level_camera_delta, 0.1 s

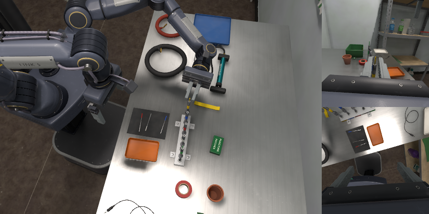R -151 602 337, 0 100 0, -37 0 -93, 110. L 102 758 445, -35 0 -94, -94 0 35, 14. Camera 939, -1 88 47, 100 1 0

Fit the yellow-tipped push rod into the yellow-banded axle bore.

R500500500500500500500 L500500500500500500508
